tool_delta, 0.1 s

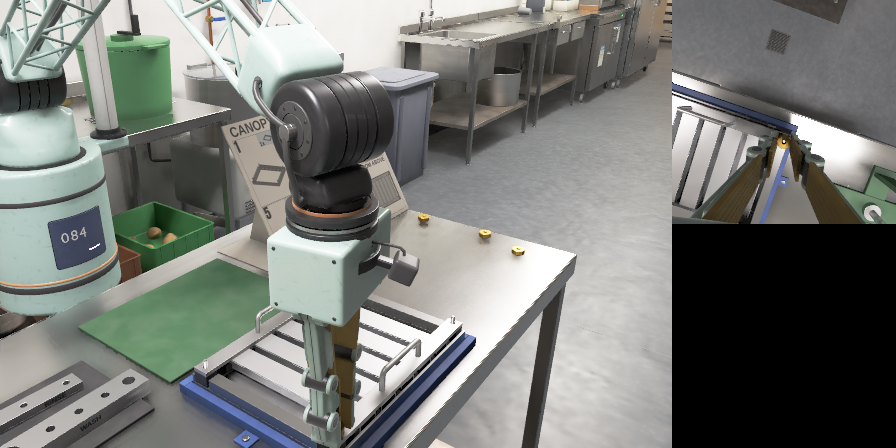R -4 479 542, 0 100 0, -44 0 -90, 24. Base. Camera 1422, 0 41 91, 100 0 0

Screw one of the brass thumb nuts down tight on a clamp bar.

R500500501500500541491 B500500500
